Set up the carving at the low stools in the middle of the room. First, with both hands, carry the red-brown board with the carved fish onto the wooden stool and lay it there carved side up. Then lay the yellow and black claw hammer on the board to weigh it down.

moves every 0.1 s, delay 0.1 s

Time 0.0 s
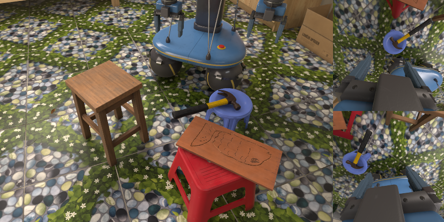C544 R502627497500600500409500541094e499582575 L592618466500600500409500541094e595585542

hold
R501497497499501498500 L500498496499498503500
R503494492496502495500 L500496490497495507500
R505491488494502492500 L500495484496492510500
R507489486494502491500 L501494481496491512500
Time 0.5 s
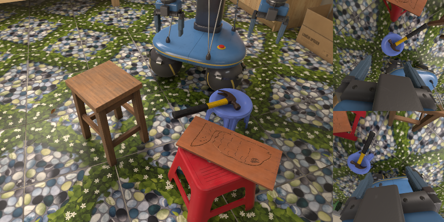C544 R503626494505600496410506543094e498582575 L592617463493600497407495536094e595584541

R507488483493503490500 L501492480495490514500
R507487483492504489500 L500492479494489514500
R507486483491504489500 L500492479494489514500
R507487482492503489500 L501492479495490514500
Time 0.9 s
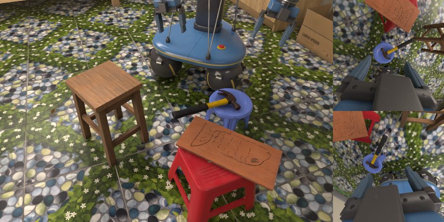C544 R506620487520597484414525545094e497581574 L592614454474596486405477522094e598584537

R507487482492503488500 L501492479495490514500
R507486482492504488470 L501491478494490514470
R506486483492504489500 L501491479494490514500
R506485483492503489500 L502491479495489514500
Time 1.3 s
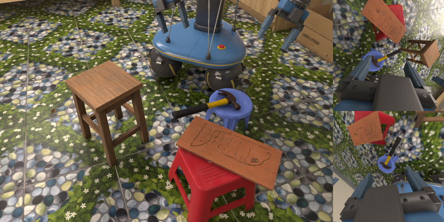C544 R509614479535589471423545545094e495581573 L592610444457586474410458510094e601583535

R507485482491503489500 L502491478495489514500
R506486482491504489500 L502491478494489514500
R506486483492504488500 L502491479494489514500
R506485483492503488500 L502490479494490514500
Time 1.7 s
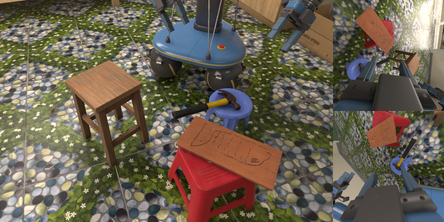C544 R512608471548577458435563542064e494581573 L593606435445573459420439500064e603582533

R506484483492503489500 L503490478495490514500
R506485483492504489500 L503490478495489514500
R506485483492504489500 L504490479494489514500
R506485483492504489500 L504490479494490514500
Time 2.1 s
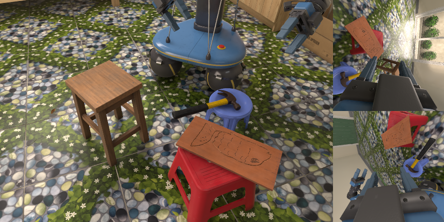C544 R515601463557562447449578537064e493581572 L594602425438556445436423494064e604582532

R505485483492504489500 L504490479495490514500
R505485483491503489500 L504490479495489514500
R505484483491503489500 L504490479494489514500
R505484484492504489500 L504490479494489514500
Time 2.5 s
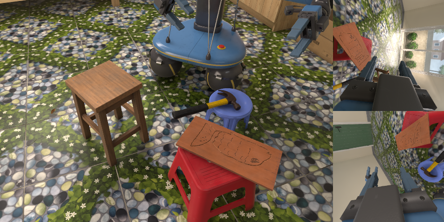C544 R517594455564544437465590528064e492580571 L596597415438537431456411491064e605581531

R505485485493503489500 L504490479495490514500
R504486485493503490500 L504490479495490514500
R503487486493503491500 L505490481495490513500
R503488488494503491500 L505491483495490512500
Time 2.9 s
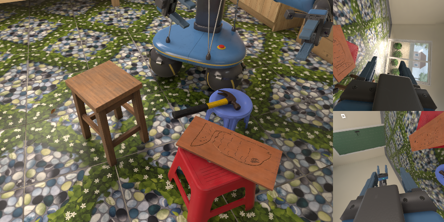C544 R519588448566526429481596519064e492579569 L598593406444518419478403493064e605581529

R503489490494503492500 L505492485496491510500
R503490491495502493500 L504494486496493509500
R503491491496502494500 L503494488497494509500
R502492492496502495500 L503495489497494508500
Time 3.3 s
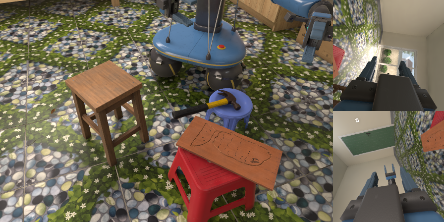C544 R520583443565512425494599511064e492579567 L599590399453505412494400498064e605580527

R501495495497501497500 L502496493498496505500
L501498498
hold
hold
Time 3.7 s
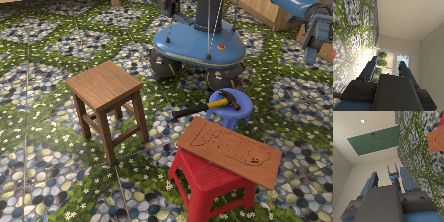C544 R521582442565508424498600508064e493578566 L600589396457500410500400499064e605580526

L500500500
R500501500500500499500 L500501500
R500503500e500504500 L500503500e500504500
R500507500e500508500 L500507500e500508500
R500511500e500512500 L500511500e500512500
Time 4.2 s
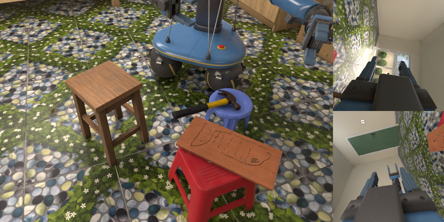C544 R521583442565507424498600508064e493579566 L600590397457500410500400499064e605580526

R500514500e500515500 L500514500e500515500
R500517500e500519500 L500518500e500519500
R500520500e500521500 L500521500e500521500
R500524500e500521500 L500524500e500521500
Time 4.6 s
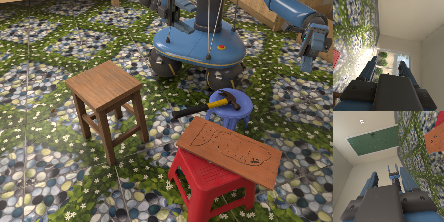C544 R521590442565507424498600508064e493585566 L600597396457501410500400499064e605587526

R500525500e500520500 L500525500e500520500
R500523500e500520500 L500523500e500520500
R500520500e500520500 L500520500e500520500
R500519500e500520500 L500519500e500520501
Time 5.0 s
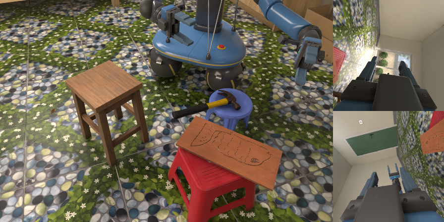C544 R521601441565507424498600508064e493594566 L600608396457500410500400499064e605596526

R500520500e500520500 L500519501e500520501
R500520500e500520500 L500520500e500520501
R500519500e500521501 L500519500e500520500
R500520500e500521501 L500520500e500521500
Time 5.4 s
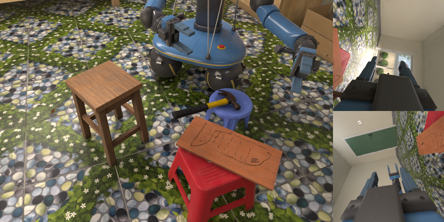C544 R521610441565507424498600508064e493603565 L600617396457501410500400499064e605605526

R500521501e500521501 L500521500e500521500
R500520501e500521501 L500520500e500521500
R500520500e500520500 L500520500e500520500
R500520500e500520500 L500520501e500520500
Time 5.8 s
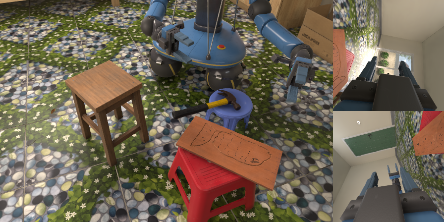C544 R521619442565507424498600508064e493613566 L600626396457500410500400499064e605614526

R500519500e500520500 L500519500e500520501
R500518500e500520500 L500518500e500520500
R500520500e500520500 L500520500e500520500
R500520500e500520500 L500520500e500520500
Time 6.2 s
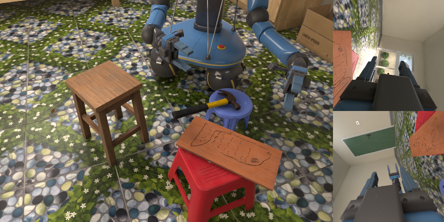C544 R521628442565507424498600508064e493622566 L600635396457500410500400500064e605623526

R500520500e500520500 L500520500e500520500
R500519500e500520500 L500519500e500520500
R500520500e500520500 L500520500e500520500
R500519500e500520500 L500519500e500520501
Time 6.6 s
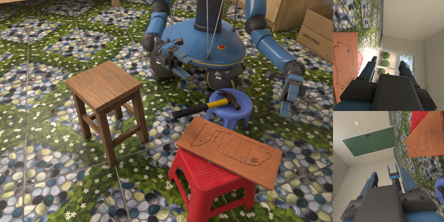C544 R521637442565507424498600508064e493631566 L600644396457500410500400499064e605632526

R500519500e500520500 L500519500e500520501
R500519500e500520500 L500519500e500520501
R500520500e500520500 L500520500e500520500
R500519500e500520500 L500519500e500520500
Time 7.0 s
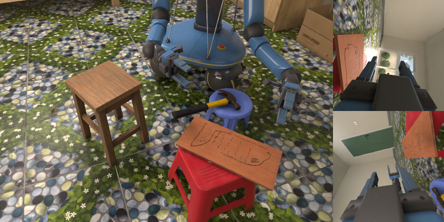C544 R521646442565507424498600508064e493640565 L600653396457501410500400499064e605641526

R500519500e500520500 L500519500e500520501
R500520500e500520500 L500520500e500520500
R500520500e500520501 L500521501e500520501
R500520500e500520501 L500520500e500520501
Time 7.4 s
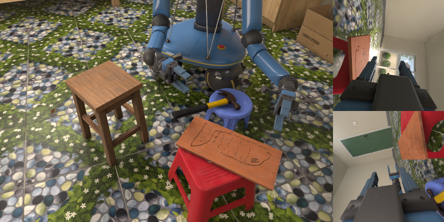C544 R521655441565507424498600508064e493649565 L600662396457501410500400499064e605650526

R500519501e500520501 L500518500e500520500
R500517500e500520501 L500516500e500520501
R500514500e500520500 L500514500e500520501
R500510500e500515500 L500511500e500516501
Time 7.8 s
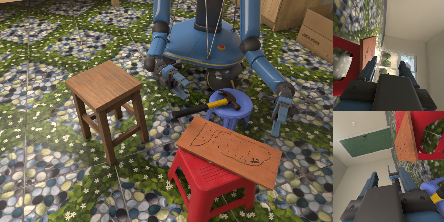C544 R521663442565507424498600508064e493658566 L600670396457501410500400499064e605659526

R500506500e500508500 L500506500e500508501
hold
hold
L499514500500499500500
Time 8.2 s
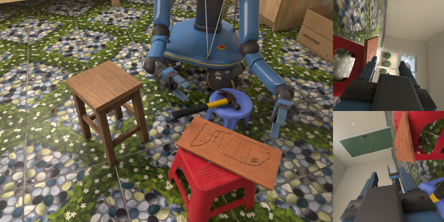C544 R521665442565507424498600508064e493662565 L600673396457500410500400499064e605664526

L497528499
L496535498500498500500
L497535496
L494529490500499500500
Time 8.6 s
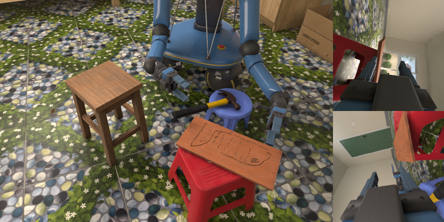C544 R521666442565507424498600508064e493662565 L599685396459500409500400500064e604663524

L491520483500499500500
L491510479
L492503480
L492500482
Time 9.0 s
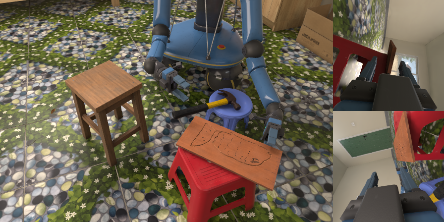C544 R521666441565507424498600508064e493662565 L596692388460500409500400500064e605658514

L494500486
L496500492
hold
hold
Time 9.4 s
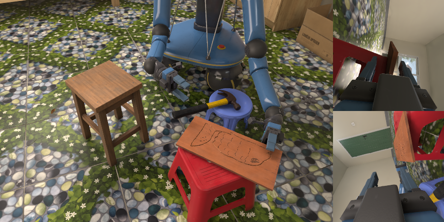C544 R521666442565507424498600508064e493662565 L593692383460500409500400500064e605652505

L501500501500500500460
L501500500500500500460
L500500500500500500460
hold
L500500500500500500460
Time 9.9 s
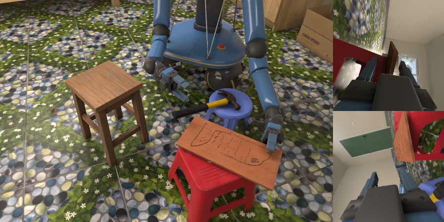C544 R521666442565507424498600508064e493662565 L593692383460500409500400500061e605652505

L500499500500500500460
L500499500500500500469
hold
hold
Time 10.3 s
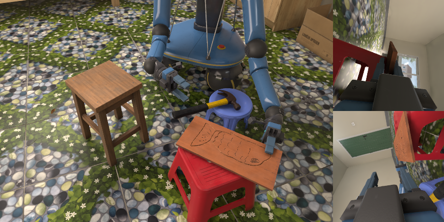C544 R521666442565507424498600508064e493662565 L593692383460500409500400500025e605652505

hold
hold
hold
hold
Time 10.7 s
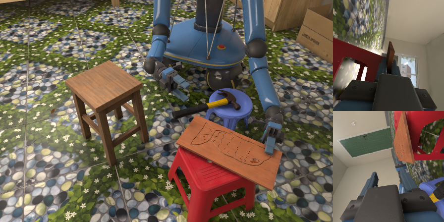C544 R521666442565507424498600508064e493662565 L593691383459499409501400500015e605652505

R500508500 L499501502501502501500
R500516500 L499499504502505502500
R500519500 L498497506503509502500
R500518500 L497496506504510502500
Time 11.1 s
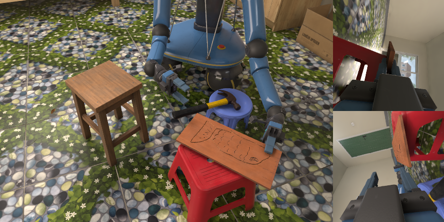C544 R521670442565507424498600508064e493662565 L593691384454500411502400499015e606652505

R500517500 L497496505504509502500
R500516500 L497496505503508501500
R500515500 L498497504503507501500
R500512501 L498498504503506501500
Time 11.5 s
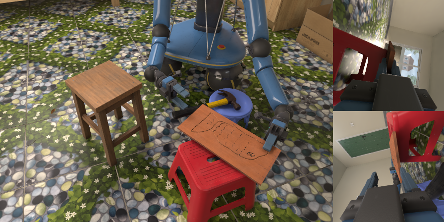C544 R521678441565507424498600508064e492662565 L592689387442504419501400494015e609651504

R500507501 L498499502502503502500
hold
hold
L500499500502500501500
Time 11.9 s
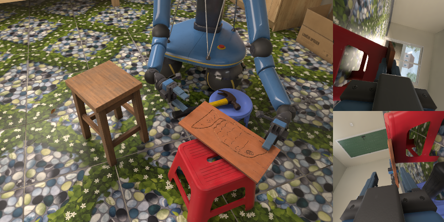C544 R521681442565507424498600508064e492661564 L591689388439505421501400493015e610650503

hold
L500500500502500502500
R500500500
hold
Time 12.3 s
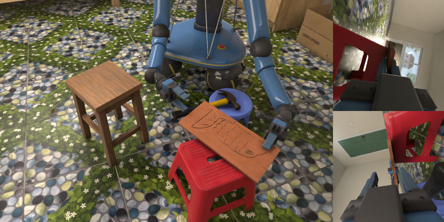C544 R521681442565507424498600508064e492661564 L591689388439505421502400493015e610650503

R501501499
R508506494499500500500
R515511489498500500500
R518511486
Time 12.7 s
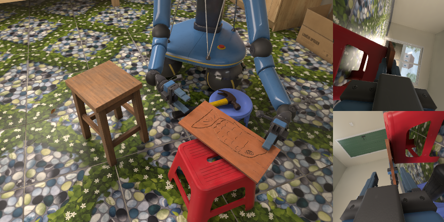C544 R523683440565506424498600507064e493661563 L591689388439505421502400493015e610650503

R518509485499500499500
R516505484
R514502485
R512501488
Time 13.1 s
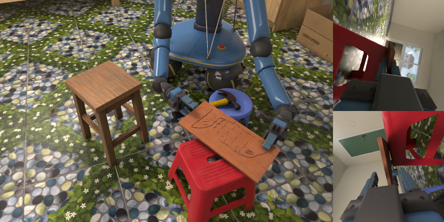C544 R531686433565504424500600505064e495655553 L591689388439505421502400493015e610650503

R508501490
R505500494
hold
hold
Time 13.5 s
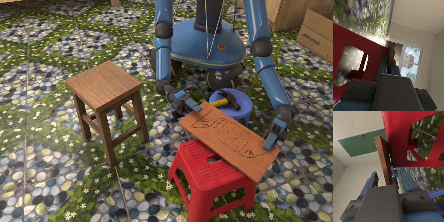C544 R534686429565504424499600505064e497651547 L591689388439505421502400493015e610650503

R499499501500500500460
R499499500500500500460
R500500500500500501460
hold
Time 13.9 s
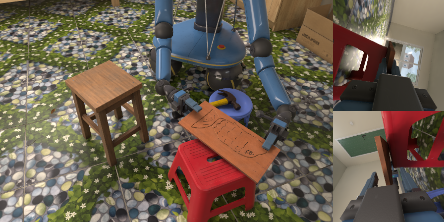C544 R534686429565504424499600505064e496651547 L591689388439505421502400493015e610650503

R500500501500500500460
R500499500500500499460
R500499500500500500467
hold
